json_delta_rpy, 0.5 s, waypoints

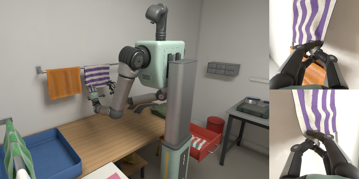R 666 -78 1142, 82 8 56, -56 -6 83, 0, tips 0 0 143, 23 -11 140, 0 15 150, -23 -14 139. L 684 119 1139, 78 -26 57, 54 -17 -82, 0, tips 0 0 143, 23 10 142, 0 -15 150, -23 14 139. Base. Camera -529 866 1550, 65 -70 -30, -74 -68 1

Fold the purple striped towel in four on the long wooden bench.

{"right": {"position": {"x": -39.9, "y": 2.5, "z": 12.2}, "rotation": {"roll": -0.5, "pitch": 3.8, "yaw": 0.0}, "thumb": {"thumb_x": 0.0, "thumb_y": 21.9, "thumb_z": -15.5}, "index": {"index_x": 0.0, "index_y": -2.5, "index_z": -1.9}, "middle": {"middle_x": 0.0, "middle_y": -26.4, "middle_z": -11.1}, "ring": {"ring_x": 0.0, "ring_y": 0.2, "ring_z": 0.0}}, "left": {"position": {"x": -39.8, "y": 4.6, "z": 15.6}, "rotation": {"roll": 1.2, "pitch": 3.5, "yaw": -0.1}, "thumb": {"thumb_x": 0.0, "thumb_y": -22.6, "thumb_z": -16.2}, "index": {"index_x": 0.0, "index_y": 4.0, "index_z": -2.3}, "middle": {"middle_x": 0.0, "middle_y": 26.3, "middle_z": -11.3}, "ring": {"ring_x": 0.0, "ring_y": 0.1, "ring_z": -0.1}}, "base": {"forward": -0.1, "left": 0.0, "turn_left": 0.1}}
